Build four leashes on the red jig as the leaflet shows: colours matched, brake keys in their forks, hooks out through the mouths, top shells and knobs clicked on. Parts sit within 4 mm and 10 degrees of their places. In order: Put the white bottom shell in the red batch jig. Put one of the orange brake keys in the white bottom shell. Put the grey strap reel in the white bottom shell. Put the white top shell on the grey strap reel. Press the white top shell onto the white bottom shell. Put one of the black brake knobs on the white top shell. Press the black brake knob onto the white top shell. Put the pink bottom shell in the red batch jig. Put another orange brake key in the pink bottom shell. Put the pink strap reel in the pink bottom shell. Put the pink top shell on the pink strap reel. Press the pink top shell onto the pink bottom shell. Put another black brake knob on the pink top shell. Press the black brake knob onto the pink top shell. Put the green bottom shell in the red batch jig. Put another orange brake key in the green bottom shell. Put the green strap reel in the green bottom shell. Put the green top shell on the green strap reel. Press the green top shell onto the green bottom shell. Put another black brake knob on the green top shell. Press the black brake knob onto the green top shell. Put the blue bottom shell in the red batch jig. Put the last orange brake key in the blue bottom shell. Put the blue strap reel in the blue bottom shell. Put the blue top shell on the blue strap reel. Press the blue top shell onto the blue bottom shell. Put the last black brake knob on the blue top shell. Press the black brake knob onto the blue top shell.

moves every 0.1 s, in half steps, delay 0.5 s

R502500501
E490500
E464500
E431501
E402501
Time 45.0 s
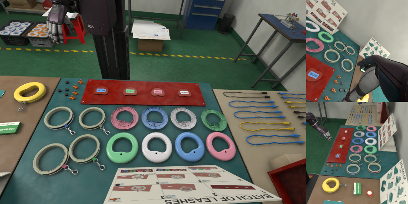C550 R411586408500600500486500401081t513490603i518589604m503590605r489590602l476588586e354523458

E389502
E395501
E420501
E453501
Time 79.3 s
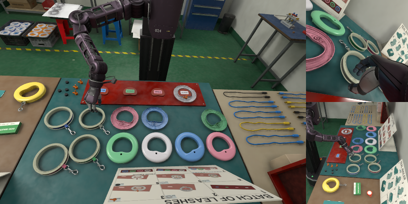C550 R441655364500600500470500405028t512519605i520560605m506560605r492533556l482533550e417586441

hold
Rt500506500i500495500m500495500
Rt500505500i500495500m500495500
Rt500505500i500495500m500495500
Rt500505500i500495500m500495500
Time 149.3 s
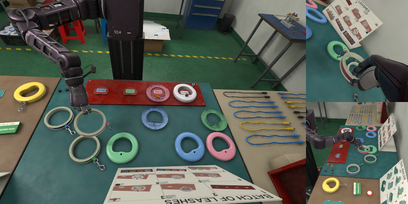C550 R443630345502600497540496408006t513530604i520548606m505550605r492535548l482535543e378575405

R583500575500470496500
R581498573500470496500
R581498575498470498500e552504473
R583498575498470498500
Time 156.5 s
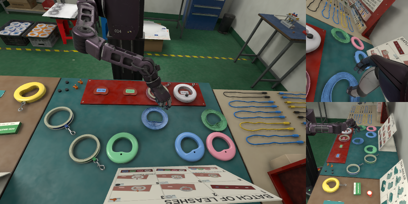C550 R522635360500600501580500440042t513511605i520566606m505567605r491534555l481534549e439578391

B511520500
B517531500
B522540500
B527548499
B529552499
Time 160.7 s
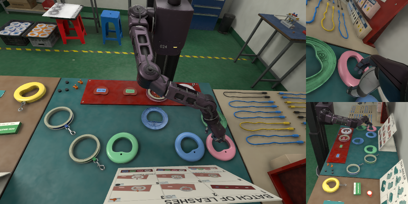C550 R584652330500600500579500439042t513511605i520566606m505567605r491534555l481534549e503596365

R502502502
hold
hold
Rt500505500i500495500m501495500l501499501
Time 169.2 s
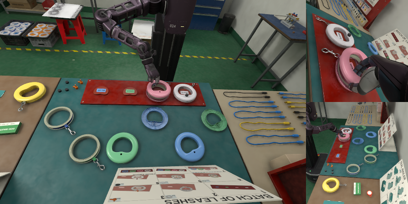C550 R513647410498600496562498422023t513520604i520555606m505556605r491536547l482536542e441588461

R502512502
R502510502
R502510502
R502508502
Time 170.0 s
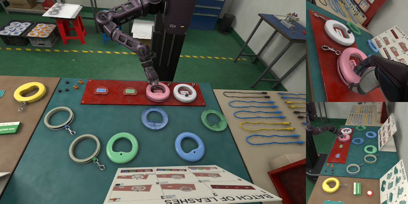C550 R512652410500600496559497419023t513520604i520555606m505556605r491536547l482536542e442590462

Rt501506499i500497499m500497499
Rt499500500i500499500m500499500
Rt500498500i500502500m500502500
Rt500496500i500504500m500505500
Rt500490500i500513500m500511500r500500501l500500501
Rt500479499i500524499m500522500r501497503l501497503
Rt500473498i500530498m500528500r500498505l500499503
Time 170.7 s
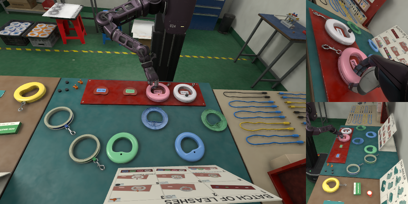C550 R512653410500600496559497419024t513519605i520555606m506556605r491536547l482536542e442591461

Rt500480498r500499503l501498505
Rr500500502
Rr500501503l500500503
Rt500499500l500500501
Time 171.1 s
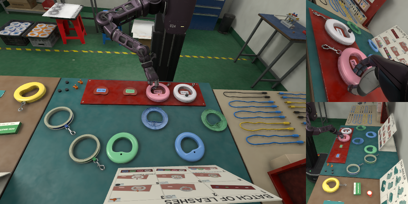C550 R512653410500600496559497419038t513513605i520563606m506564605r491536547l481535543e442591461

Rr500501503l500500502
Rr500500502
hold
Rr500499501
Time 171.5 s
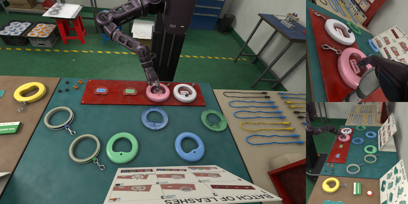C550 R512653410500600496559497419081t513490603i520589604m506589605r492534552l482533548e442591461

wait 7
R502492502
R502480502
R506476496
R513480487500500498500
R518488478
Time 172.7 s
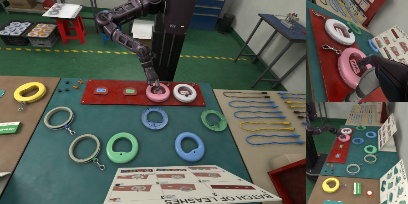C550 R512653410500600496559497419081t512490603i520589604m506589605r492534556l482533550e442591461

R522496474500500498500
R524498472500500498500
R524498472500500498500
R522500474500500498500e516498477
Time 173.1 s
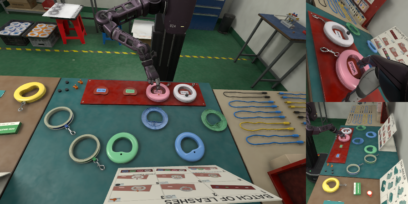C550 R513649408500600496559496419081t512490603i520589604m506589605r492534556l482533550e442589461

R520500478500500498500
R515504485498500498500
R507514493
R502520500
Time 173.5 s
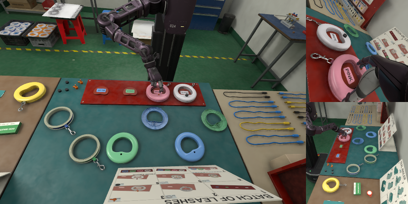C550 R517648403502600496559496419081t512490603i520589604m506589605r492534556l482533550e445590457

R500520502500500500500
R500524502
R500528502m500501500
R498530504
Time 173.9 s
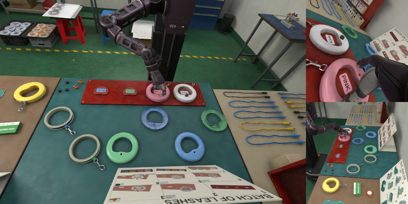C550 R521649399503600496559495419081t512490603i520590604m506589605r492534556l482533550e448591452

R496528504t502504501m500502500
R496524504t503505502
R496518504m500503501
R496508504t504505502
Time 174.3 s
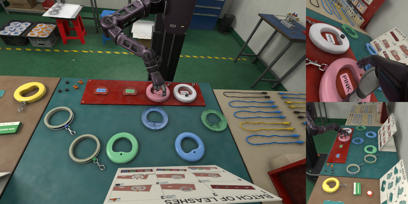C550 R521650399503600495559494419081t512487602i520590604m505588605r492534556l482533550e449592452

R498492502t504505502
R500480500
R502472502m500499500
R502474504t499499499m500498499
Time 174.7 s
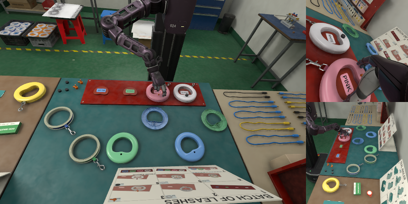C550 R521650399502600496559496419081t511487602i520590604m505589605r492534556l482533550e450592451

R500480502t498497499
R502488500m500499500
R502494500
hold
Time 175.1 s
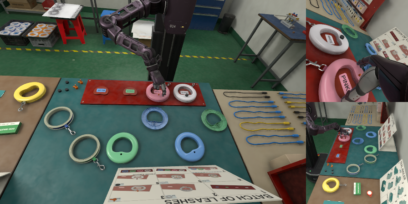C550 R521648399503600496559495419081t515492604i520590604m505592606r492534556l482533550e449591452

hold
R486496503500504500500t500505502i500493502m500494500
R466494505500510500500t500512501i500483501m500488499
R444494507500516500500t500511501m500489500
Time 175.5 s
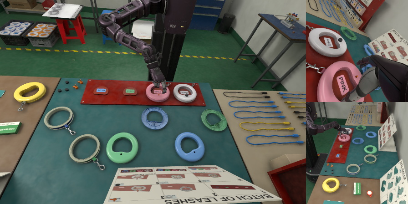C550 R521644399503600496558495419081t513490603i520590604m505590605r492534556l482533550e448589452

R426496508500520502500t500512500i500489500m500488500
R409496510502524502500t500511500i500488500m500488500
R399498511502528500500t500512500i500494500m500488500
R393500511502530500500t500511500i500495500m500489500
R391500511502530502500t500504500i500496500m500495500
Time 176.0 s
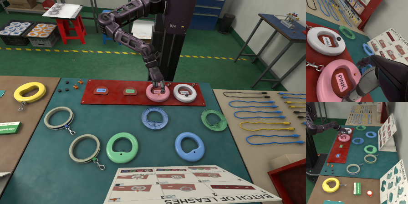C550 R517644399503600496556494417077t513494604i520583606m505584605r492534556l482533550e446588455

R390500509500530502500t500503500m500497500
R392498509500530502500t500500499i500499500
R393500511502530502500t500506499i499498499m500496499r500500499l500500499
R393500511502530500500t500502500i500498500m500499500r500500499l501500500
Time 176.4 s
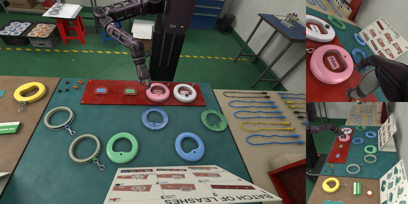C550 R495643401502600496538495408044t513510605i520566605m505568605r492534556l482533550e436584470

R392500509502530500500t500506500i500496500m500497500l500500499
R392500509502530502500t500499500i500500501m500501500r500500501l500500501
R392498509500530502500i500501500
R392498509500530502500i500502500
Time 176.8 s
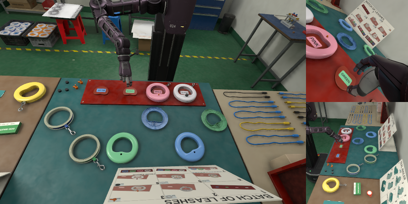C550 R474643403501600496519496402037t513514605i520563605m505563605r492534556l482533550e432580480

R393500511502528500500
R391500511502530500500
R392498509500530502500
R394498509500530502500
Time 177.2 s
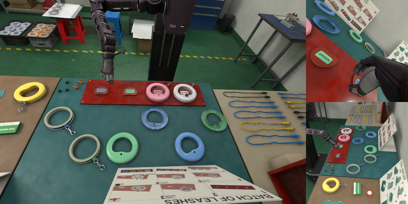C550 R448643405500600498494498400031t513518604i520561606m505561605r492534555l482533550e429575490

R392500509502530500500
R392502509502530500500
R398508509500528502500
R406516508500526502500
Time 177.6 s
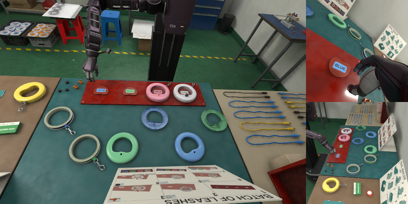C550 R427643407501600499475499403034t513516604i520562605m505562605r492534556l482533550e429574493

R426528506500520502500
R448536504500516502500e509522461
R472534502
R490526501
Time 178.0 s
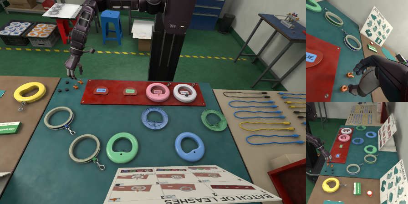C550 R403643409501600500454500411034t513516604i520562605m505562605r492534556l482533550e429575491

R500516502
hold
hold
hold
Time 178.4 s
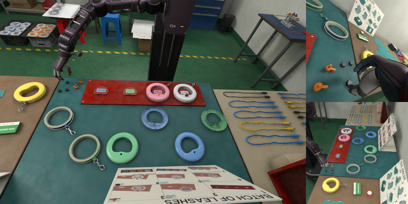C550 R386650411501600500440500420034t513516604i520562605m505562605r492534556l482533550e431580482

hold
R506498499
hold
hold
hold
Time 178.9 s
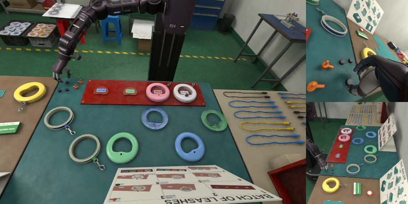C550 R385653411500600500440500420034t513516604i520562605m505562605r492534556l482533550e432581481

R502500504502502500500
R503504508
R504516506
R502526504
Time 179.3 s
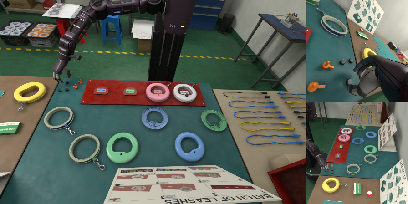C550 R385653411500600500440500420034t513516604i520562605m505562605r492534556l482533550e432581481

R502524502
R504514500
hold
R504500502
R502498502
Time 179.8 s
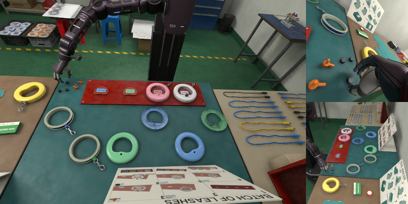C550 R385655412500600500440501420034t513516604i520562605m505562605r492534556l482533550e432582481

hold
hold
Rt500505501i500494500m500495501
Rt500511501i500488500m500489501
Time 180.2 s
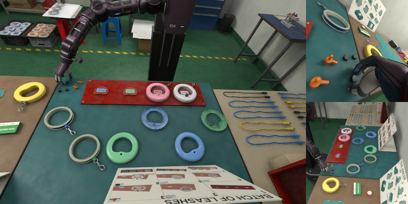C550 R385658412500600501440501420034t513516604i520562605m505562605r492534556l482533550e432584480

Rt500512500i500488500m500488500
Rt500503499i500498499m500498499
Rt500507498i499496499m500496498r500500498l501500498
hold
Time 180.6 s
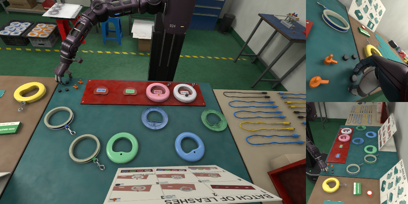C550 R385658412500600501440501420034t513516604i520562605m505562605r492534556l482533550e432584480

R504496502r500500497
R504482502l500500498
R506464499t501505499i500497499r500500498l500500498
R520448498500498500500r500500498l500500498
